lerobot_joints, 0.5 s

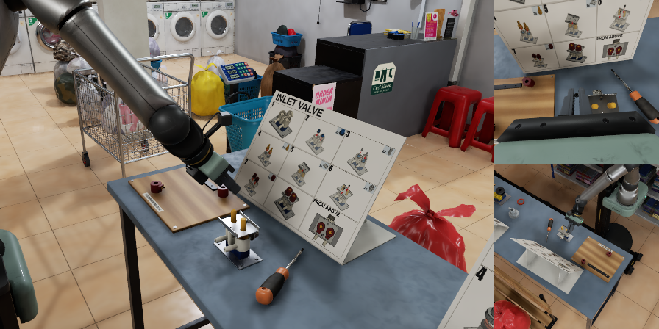R joints 72 25 -46 122 93 30 79, -107 -531 127, 0 -64 -77, -100 0 0, 8. Torso joints 514. Base. Camera -825 -73 582, 74 -51 -43, -56 -83 3
{"j1.pos": 71.9, "j2.pos": 25.2, "j3.pos": -46.0, "j4.pos": 122.0, "j5.pos": 93.4, "j6.pos": 29.7, "j7.pos": 78.8, "grip.pos": 7, "t1.pos": 513.9, "forward.pos": 0.0, "left.pos": 0.0, "turn_left.pos": 0.0}

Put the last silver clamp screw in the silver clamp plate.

{"j1.pos": 79.7, "j2.pos": 26.7, "j3.pos": -47.6, "j4.pos": 125.0, "j5.pos": 96.4, "j6.pos": 36.8, "j7.pos": 68.1, "grip.pos": 5, "t1.pos": 513.9, "forward.pos": -0.1, "left.pos": 0.0, "turn_left.pos": 0.0}
